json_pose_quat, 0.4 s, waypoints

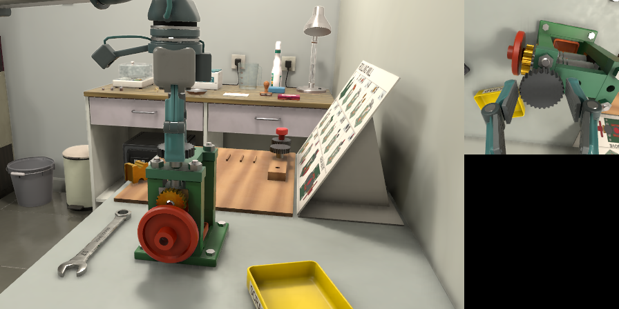R 778 -3 177, 0 0 -100, -21 98 0, 57. Base. Camera 931 -569 336, -13 95 -28, 99 14 3
{"arm": {"position": [0.778, -0.003, 0.177], "rotation": [0.001, 0.104, -0.995, -0.001], "gripper": 0.057}, "base": [0.000, 0.000, 0.000]}

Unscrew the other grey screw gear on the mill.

{"arm": {"position": [0.778, -0.003, 0.176], "rotation": [0.001, 0.102, -0.995, -0.001], "gripper": 0.016}}
